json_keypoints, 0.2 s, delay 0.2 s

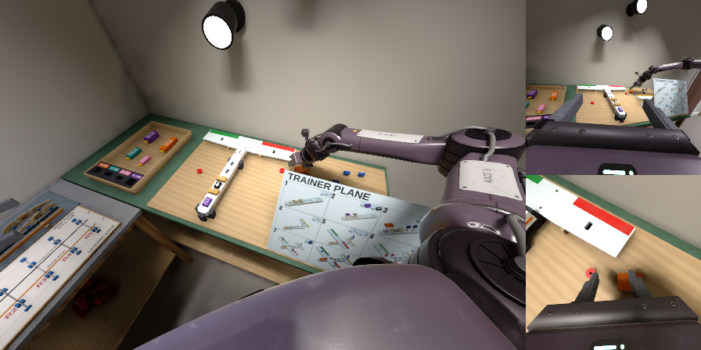R 594 -365 75, 54 -1 -84, -3 -100 0, 53. L 449 398 328, 48 -88 -7, -87 -48 11, 110. Base. Head -20 50. Camera 126 -26 657, 60 -22 -77, -35 -94 0
{"right": {"points": [529.6, -363.1, 175.8, 595.0, -328.1, 74.7, 592.9, -401.0, 74.4]}, "left": {"points": [391.5, 503.0, 336.1, 391.9, 366.5, 334.5, 505.1, 429.0, 320.9]}, "base": [0.0, 0.0, 0.000], "head": [-0.356, 0.879]}

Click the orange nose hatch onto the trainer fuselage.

{"right": {"points": [520.6, -398.0, 162.3, 588.3, -366.2, 61.6, 583.0, -438.9, 61.5]}, "left": {"points": [391.4, 502.6, 336.3, 391.8, 366.1, 334.8, 505.0, 428.6, 321.1]}, "base": [-0.1, -0.1, 0.000]}
